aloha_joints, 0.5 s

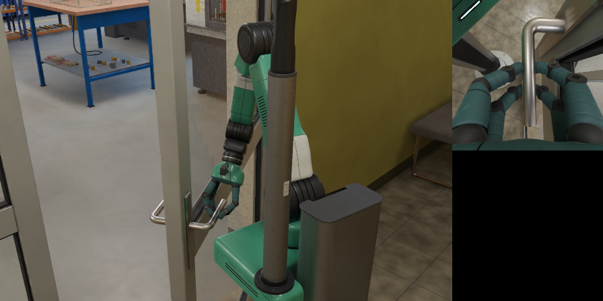R joints 8 22 142 39 44 -86, 294 78 1017, -26 48 -84, 75 65 14, 13, tips 18 -13 146, 18 16 145, -18 5 146, -18 -4 145. Torso joints 871. Camera -727 701 1775, 76 -49 -42, -54 -84 -1
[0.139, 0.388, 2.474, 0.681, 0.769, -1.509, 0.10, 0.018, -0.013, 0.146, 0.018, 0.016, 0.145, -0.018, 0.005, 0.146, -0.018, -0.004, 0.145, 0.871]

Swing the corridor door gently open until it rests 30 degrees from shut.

[0.135, 0.385, 2.475, 0.683, 0.769, -1.503, 0.30, 0.018, -0.026, 0.146, 0.018, 0.030, 0.146, -0.018, 0.024, 0.146, -0.018, -0.022, 0.145, 0.871]
